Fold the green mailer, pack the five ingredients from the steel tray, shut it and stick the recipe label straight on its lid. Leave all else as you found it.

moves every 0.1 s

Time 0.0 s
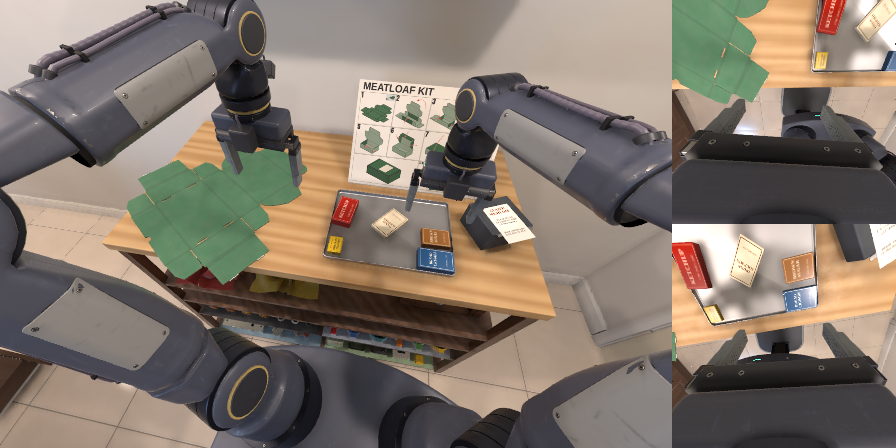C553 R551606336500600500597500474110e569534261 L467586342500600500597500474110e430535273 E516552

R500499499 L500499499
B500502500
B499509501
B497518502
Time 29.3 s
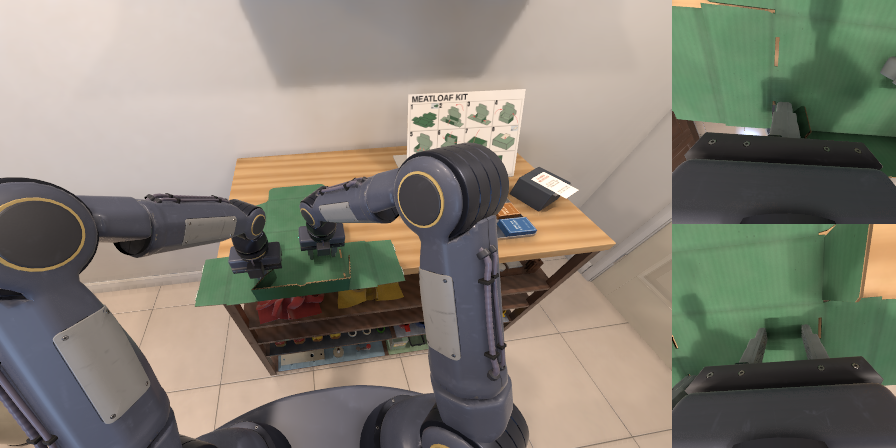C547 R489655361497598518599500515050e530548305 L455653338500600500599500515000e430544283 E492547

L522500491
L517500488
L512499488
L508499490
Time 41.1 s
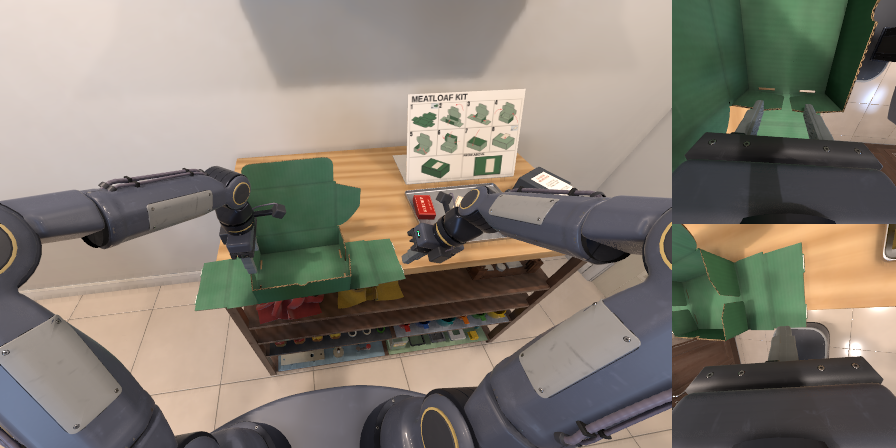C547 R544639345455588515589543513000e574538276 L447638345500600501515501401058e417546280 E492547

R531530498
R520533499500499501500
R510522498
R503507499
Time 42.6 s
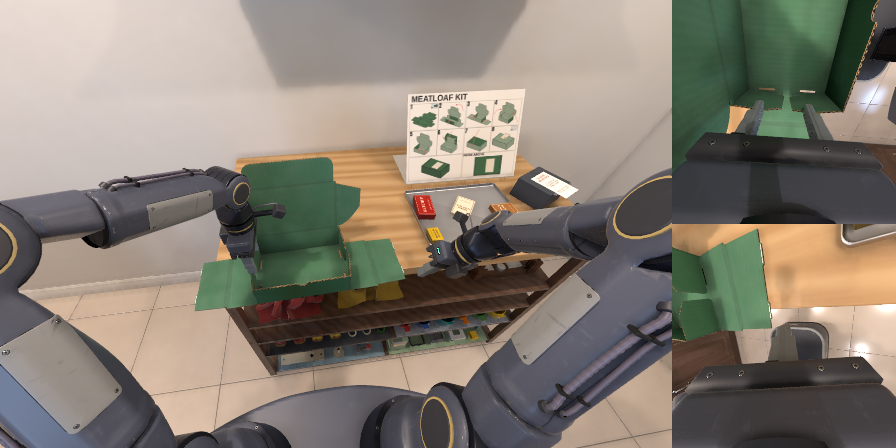C547 R553653345452586514587547514000e576542287 L447638345500600501515501401058e417546280 E492547

R482528504500498500500
R484525503500498500500
R488513501
R492497499
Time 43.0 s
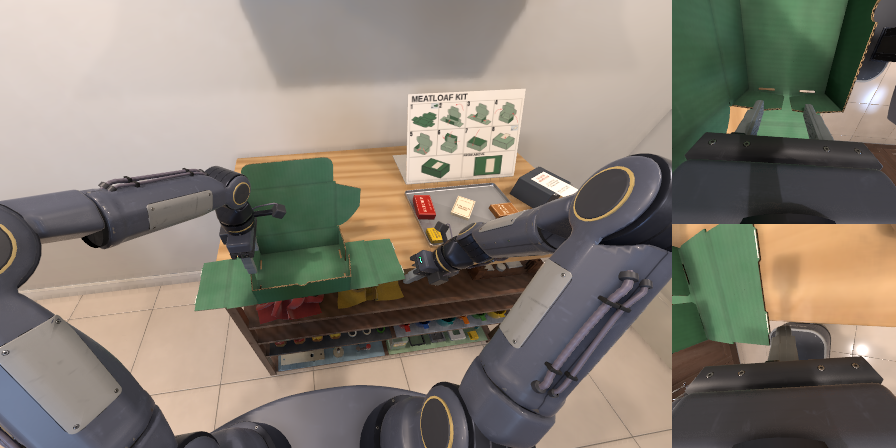C547 R546663346451586512587547515000e576546296 L447638344500600501515501401058e417546280 E492547

R492474498501500500500
R491456498
R487458497
R485467497
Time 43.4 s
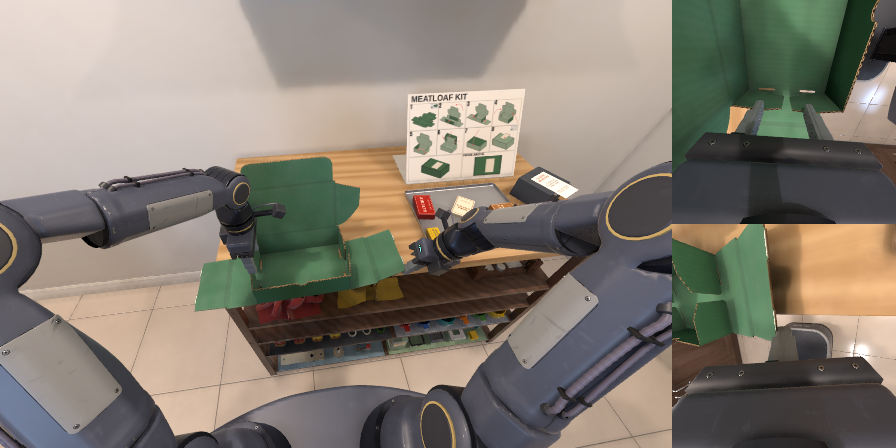C547 R543648346451586513587547516000e574540285 L447638345500600501515501401058e417546280 E492547

R485473497
R483472497
R474467495
R468466494
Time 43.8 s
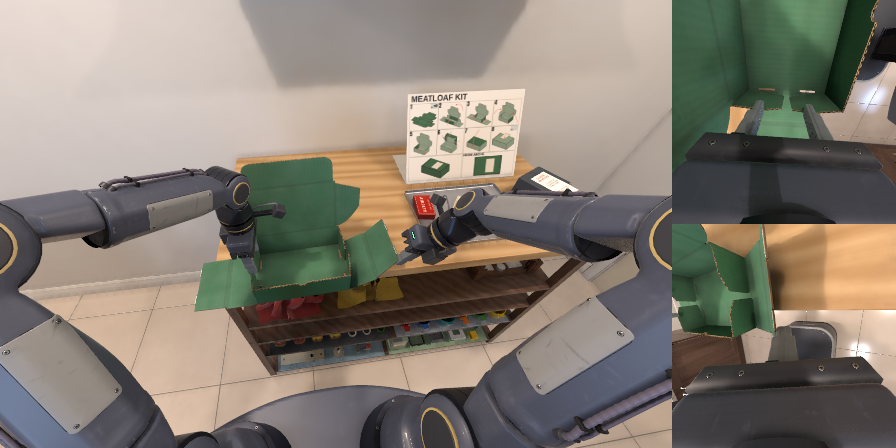C547 R535636344451586513587547516000e573537275 L447638345500600501515501401058e417546280 E492547

R482481497
R502502500
R513515502
R516521502
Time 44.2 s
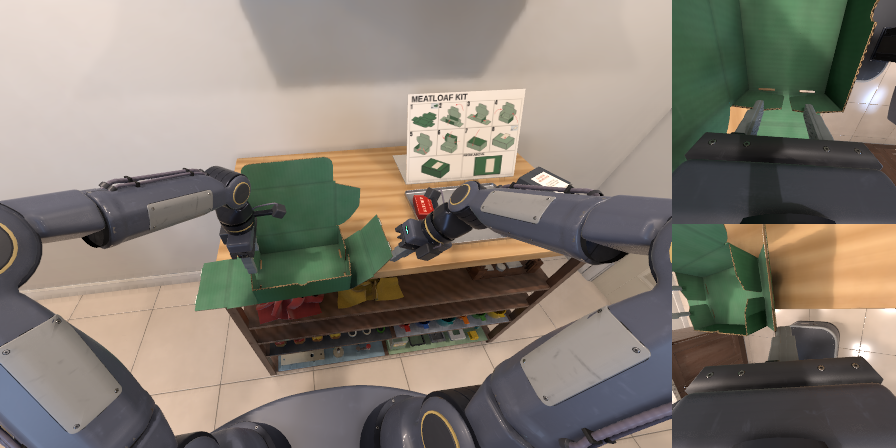C547 R533634344451586513587547516000e573537274 L447638345500600501515501401058e417546280 E492547

R517523502
R518525503
R518534508
R517541516
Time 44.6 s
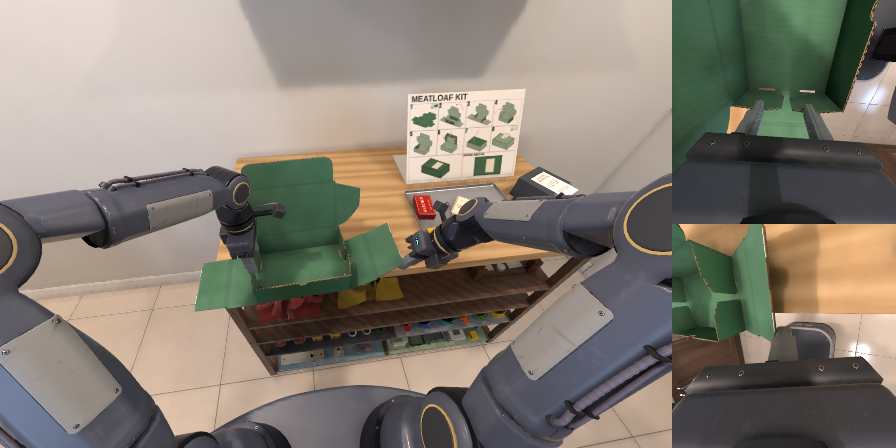C547 R541646346451586513587547516000e573540284 L447638345500600501515501401058e417546280 E492547

R507531530
R495513541
R489503543
R487497538
